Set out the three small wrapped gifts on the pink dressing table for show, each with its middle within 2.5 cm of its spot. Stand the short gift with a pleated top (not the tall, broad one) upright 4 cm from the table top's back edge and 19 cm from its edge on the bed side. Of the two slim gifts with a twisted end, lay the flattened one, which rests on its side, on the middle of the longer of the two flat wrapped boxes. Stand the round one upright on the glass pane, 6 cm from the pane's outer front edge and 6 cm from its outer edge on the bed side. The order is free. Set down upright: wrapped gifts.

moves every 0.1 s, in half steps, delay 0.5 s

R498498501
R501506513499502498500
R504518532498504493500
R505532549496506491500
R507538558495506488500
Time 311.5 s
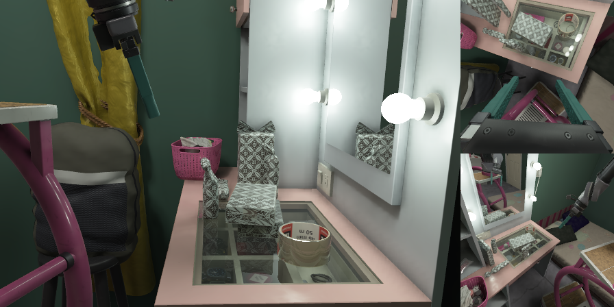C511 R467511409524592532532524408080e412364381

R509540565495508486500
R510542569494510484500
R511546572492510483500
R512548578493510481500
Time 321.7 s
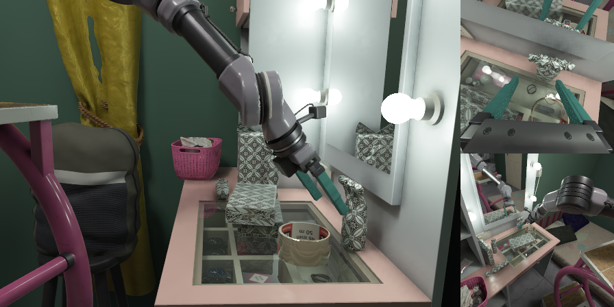C511 R547556429557579522536500407080e444445449

R449492571496464505500e481480509
R450494576496462505500e481484509
R453496574495462505500
R452496576495464503500
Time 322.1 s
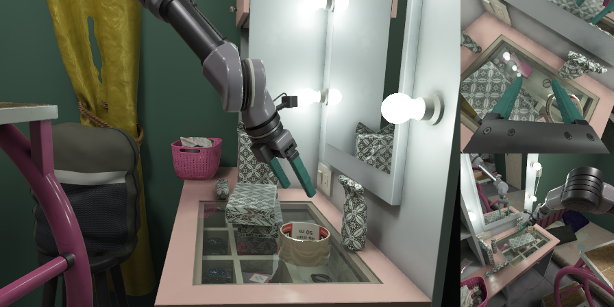C511 R535553439548581532556499417063e438438452

R452496578495464503500
R450496577495464503500e477496515
R447498579495464503500e474500518
R445498580495464503500e472500517
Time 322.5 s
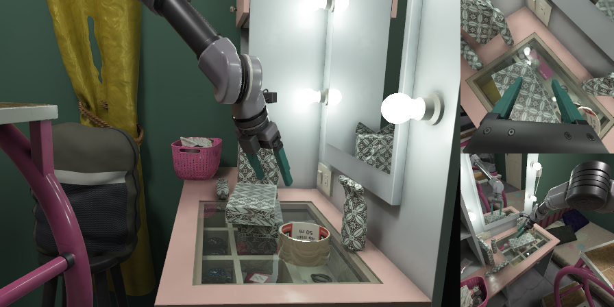C511 R523552455533585542578500438063e434434454

R444500582495464503500e474502518
R443504580493464502500e474506518
R442508575494464500500e474510518
R453516564496468501500e483520516
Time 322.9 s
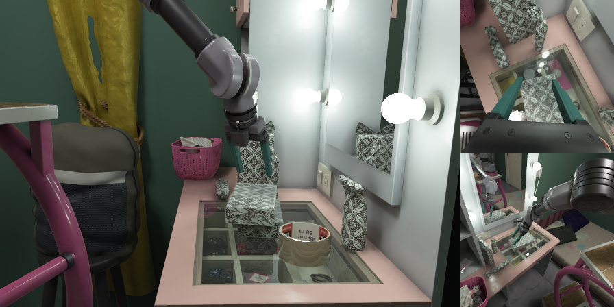C511 R514552470522587545591499458063e429432456

R465524551496472501500
R480532534498482499500
R489532524500488500500
R497520512
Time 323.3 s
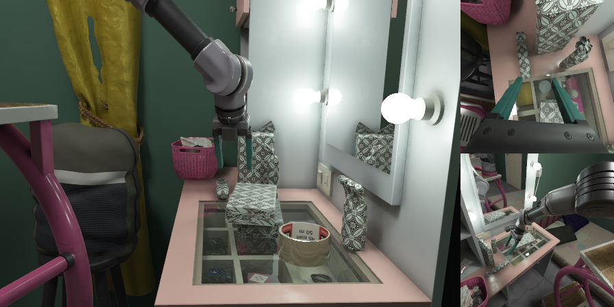C511 R501553489506589545599500486063e423433460

hold
hold
hold
hold
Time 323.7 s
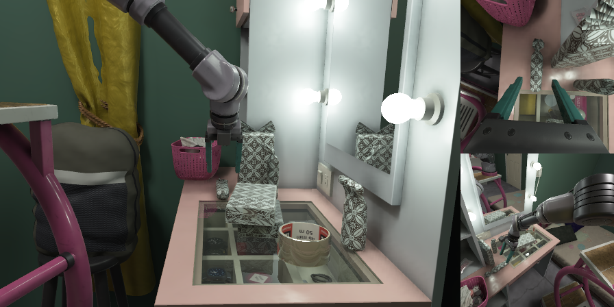C511 R494559499499590543600500504063e421438463

hold
R499496498
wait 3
R497520510498500499500
R497542520
R496552524
R498548522
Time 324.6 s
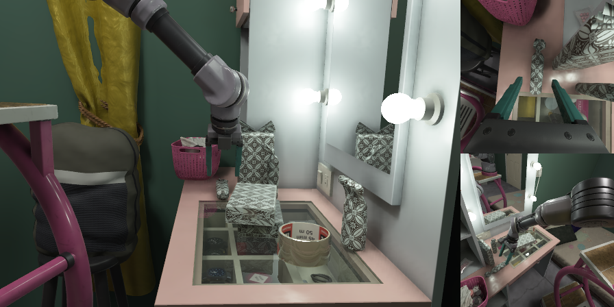C511 R494561500498590543600500506063e422440463

R497536518e500540506
R497522512
R496510505
hold
hold
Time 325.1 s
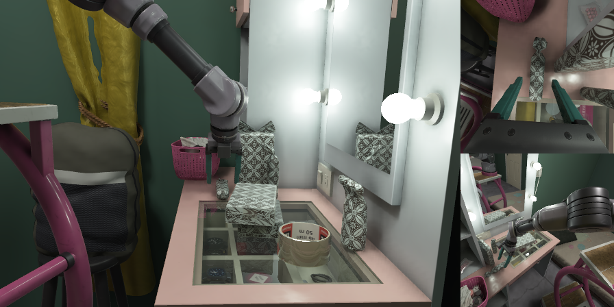C511 R494568503498591542600500506063e423447464

R498496499500500500469
hold
hold
hold
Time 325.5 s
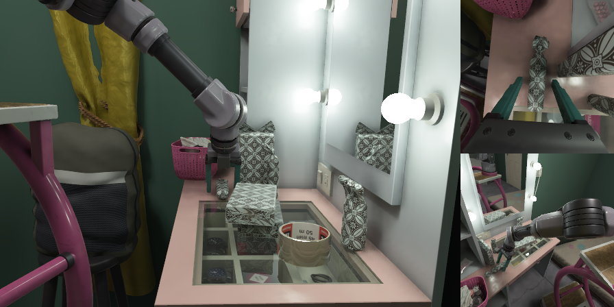C511 R494574506498591542600500506063e423453465

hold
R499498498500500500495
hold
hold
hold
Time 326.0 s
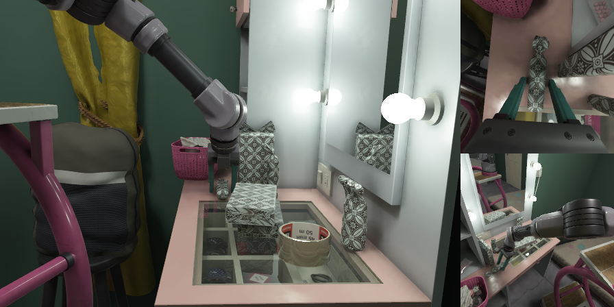C511 R494574506498591542600500506034e423453465

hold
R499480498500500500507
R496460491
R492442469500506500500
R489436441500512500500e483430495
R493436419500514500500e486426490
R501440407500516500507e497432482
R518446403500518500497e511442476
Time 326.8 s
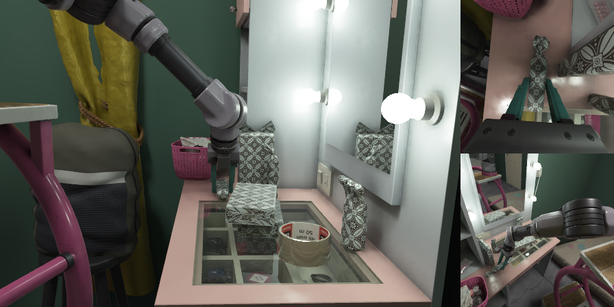C511 R494573506498591542600500506034e423452465

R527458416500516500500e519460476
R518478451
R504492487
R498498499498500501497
